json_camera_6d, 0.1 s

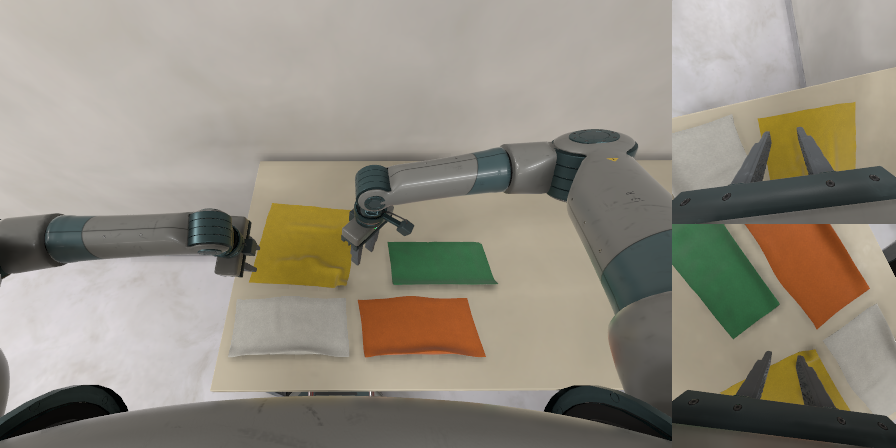R 72 78 749, 0 57 82, -69 59 -41, 45. L -224 92 751, 1 30 95, 7 -95 30, 48. Base. Head 0 55. Camera 1560, 0 -57 -82
{"right": {"position": [0.072, 0.078, 0.749], "rotation": [0.720, 0.571, -0.394, -0.694, 0.591, -0.412], "gripper": 0.045}, "left": {"position": [-0.224, 0.092, 0.751], "rotation": [-0.998, -0.058, 0.032, 0.065, -0.952, 0.298], "gripper": 0.048}, "base": [0.000, 0.000, 0.000], "head": [0.001, 0.959]}

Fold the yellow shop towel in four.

{"right": {"position": [0.059, 0.058, 0.766], "rotation": [0.853, 0.428, -0.297, -0.521, 0.700, -0.488], "gripper": 0.045}, "left": {"position": [-0.219, 0.062, 0.771], "rotation": [-0.997, -0.070, 0.046, 0.082, -0.918, 0.388], "gripper": 0.050}, "base": [0.000, 0.000, 0.000], "head": [0.000, 0.959]}
